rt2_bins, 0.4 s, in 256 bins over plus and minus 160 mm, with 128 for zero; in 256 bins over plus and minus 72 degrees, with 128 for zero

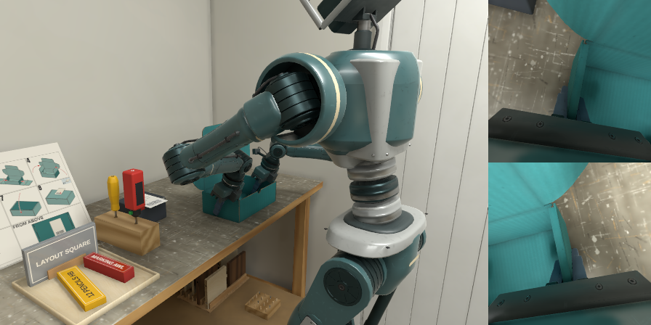R 517 -197 23, 45 7 -89, 14 -99 -1, 10. L 480 36 23, 44 7 -90, 15 -99 0, 9. Base. Camera -367 804 507, 66 -70 -27, -73 -69 0

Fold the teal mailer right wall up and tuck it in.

0 128 128 134 128 128 127 195 129 127 129 128 128 128 195 128 128 128
